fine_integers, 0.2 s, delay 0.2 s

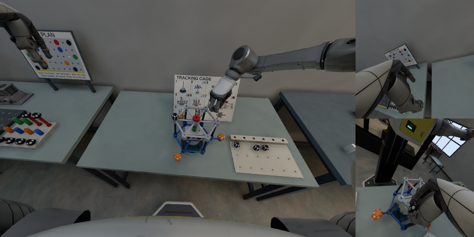R 567 -178 1051, -1 0 -100, -65 76 0, 22, tips 15 29 134, 25 64 135, 6 71 135, -11 47 61. L 503 418 1312, 0 0 -100, -87 -49 0, 35, tips 13 -16 134, 16 -87 136, 7 -47 80, -11 -43 71. Base. Camera 133 3 1486, 64 2 -77, 3 -100 0
56692,-17777,105109,10863,-29380,13,2185,1508,2924,13389,2528,6365,13504,627,7092,13535,-1069,4654,6055,50295,41774,131216,-27118,15808,-7,3483,1287,-1561,13368,1579,-8655,13552,685,-4672,7984,-1106,-4337,7102,0,0,0

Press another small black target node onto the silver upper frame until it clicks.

59622,-8690,106710,10884,-29439,-41,715,1405,4318,13004,2466,5882,13363,675,6373,13286,-1068,4593,6063,50295,41821,131171,-27130,15817,-16,3494,1299,-1532,13371,1628,-8705,13552,687,-4679,7967,-1106,-4357,7068,-4,18,1
